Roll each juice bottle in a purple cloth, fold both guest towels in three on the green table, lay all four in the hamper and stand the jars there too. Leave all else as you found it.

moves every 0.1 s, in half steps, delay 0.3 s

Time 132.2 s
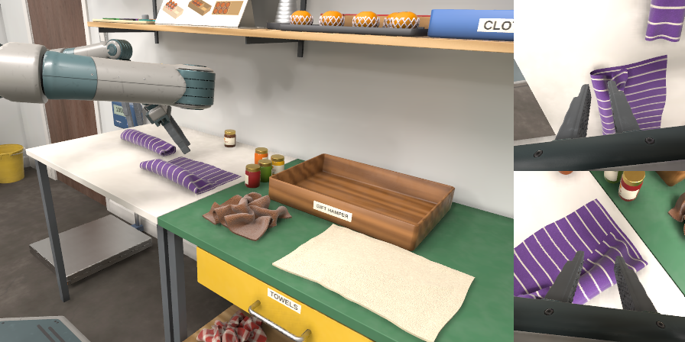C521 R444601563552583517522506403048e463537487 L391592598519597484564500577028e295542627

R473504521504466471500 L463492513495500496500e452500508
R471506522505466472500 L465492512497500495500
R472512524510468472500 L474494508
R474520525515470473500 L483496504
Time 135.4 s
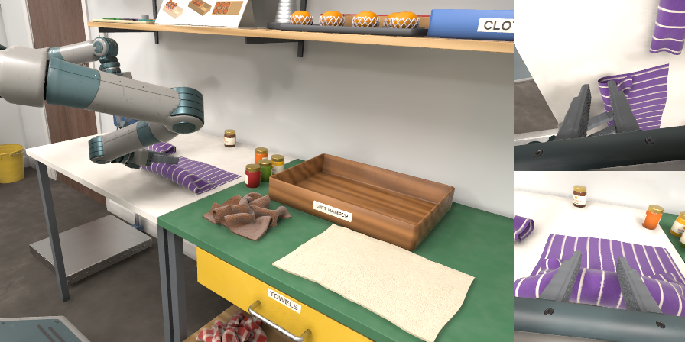C521 R428615577560534573577500436055e455554496 L381590602524595481564500577028e283542629

hold
R501502502
R503502505
R511504512
R518504519
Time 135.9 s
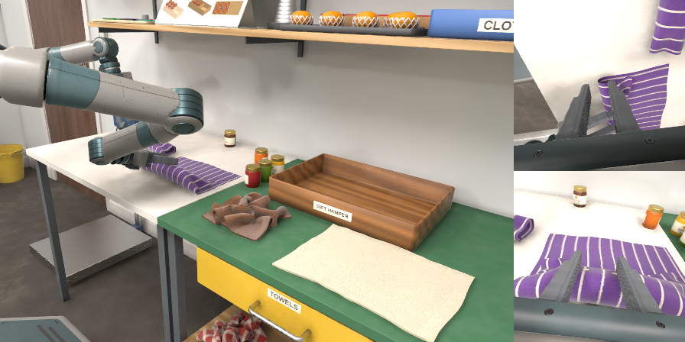C521 R428616577560533573577500436055e455554496 L381590602524595481564500577028e283542629

R521506524
R522506526
R522506526
R522506526
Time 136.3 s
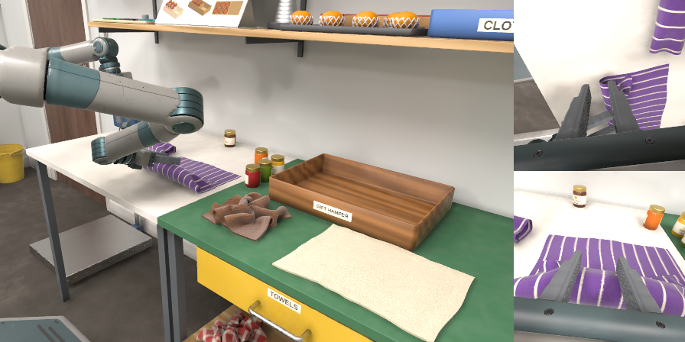C521 R430616579560534573577500436055e455553496 L381590602524595481564500577028e283542629

R522506526
R522506526
R524506528
R524506528e498492508
